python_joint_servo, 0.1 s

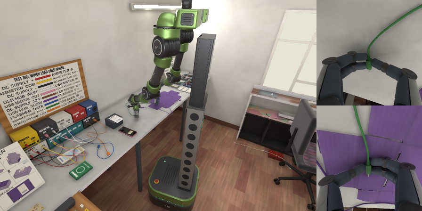R joints 42 8 58 26 -95 42, 360 -416 801, -3 -3 -100, 3 -100 3, 8, tips 0 -15 127, 12 11 130, -12 10 130. L joints -35 19 45 41 -43 114, 445 -99 814, -7 2 -100, 22 -98 -3, 6, tips 0 12 127, 12 -11 129, -12 -11 130. Torso joints 826. Base. Camera -201 1153 1757, 28 -82 -50, -94 -34 2
right.servo_j([0.731, 0.142, 1.005, 0.446, -1.650, 0.735])
right.gripper.move(0.008)
right.move_thumb(0.000, -0.015, 0.127)
right.move_index(0.012, 0.011, 0.130)
right.move_middle(-0.012, 0.010, 0.130)
left.servo_j([-0.612, 0.327, 0.783, 0.718, -0.755, 1.981])
left.gripper.move(0.006)
left.move_thumb(0.000, 0.012, 0.127)
left.move_index(0.012, -0.011, 0.129)
left.move_middle(-0.012, -0.011, 0.130)
torso.move(0.826)
base.move(0.000, 0.000, 0.000)

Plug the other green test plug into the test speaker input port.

right.servo_j([0.732, 0.152, 0.972, 0.441, -1.629, 0.731])
right.gripper.move(0.000)
right.move_thumb(0.000, -0.010, 0.125)
right.move_index(0.012, 0.007, 0.128)
right.move_middle(-0.012, 0.005, 0.128)
left.servo_j([-0.612, 0.328, 0.783, 0.715, -0.756, 1.984])
left.gripper.move(0.000)
left.move_thumb(0.000, 0.007, 0.125)
left.move_index(0.012, -0.008, 0.128)
left.move_middle(-0.012, -0.008, 0.128)
